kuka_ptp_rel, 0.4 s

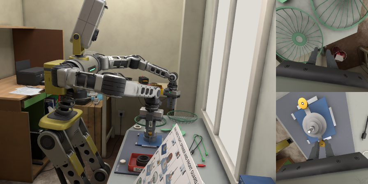R joints 92 29 -106 95 -90 75 -17, 450 -100 84, 0 0 -100, 99 -11 0, 19. L joints 92 48 -112 60 -79 73 -115, 539 404 73, 0 0 -100, -82 58 0, 28. Torso joints 390. Base. Camera 544 -1234 579, -14 96 -25, 99 16 4

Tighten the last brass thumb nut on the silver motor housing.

R: PTP_REL {A1 0.78, A2 0.02, A3 -0.51, A4 0.21, A5 0.63, A6 -0.28, A7 51.10}
R: GRIP(13.7)
L: PTP_REL {A1 0.55, A2 0.05, A3 -0.38, A4 0.17, A5 0.26, A6 0.19, A7 0.03}
SET_torso({t1 -3.0})
